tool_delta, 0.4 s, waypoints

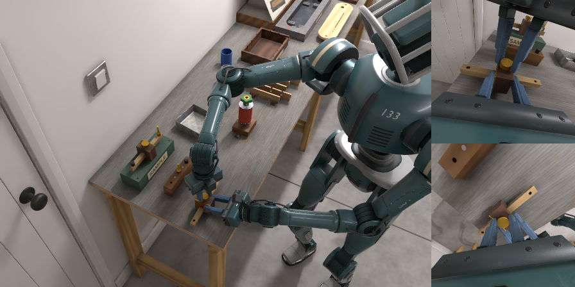R -30 1076 716, 1 100 0, 82 -1 57, 25. L -9 1108 706, -84 34 42, 44 -1 90, 35. Base. Camera 1149, 0 75 66, 100 -1 0

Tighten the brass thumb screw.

R499500501499500571494 L499499501500500500465 B500500500
